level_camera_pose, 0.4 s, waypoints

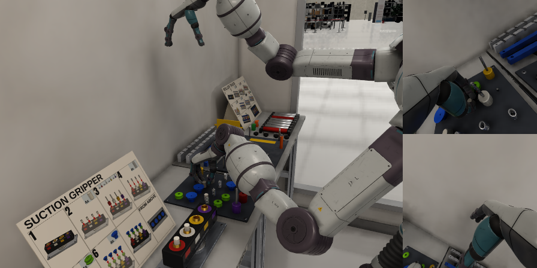R -70 88 1226, 0 100 0, -91 0 42, 119, tips 21 -14 152, 30 130 154, 6 130 155. L -11 640 1111, 1 100 0, 94 0 -34, 8, tips 21 -43 154, 34 -72 155, 9 -72 155. Base. Camera 670, -1 36 93, 100 4 0
R483522557500600500409500542119t500500500i500500500m500500500 L497660528501600500594500466008t500500500i500500500m500500500 B500500500

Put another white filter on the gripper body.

R482522556 L497655527501600500594499466000t501491497i499504498m500504498
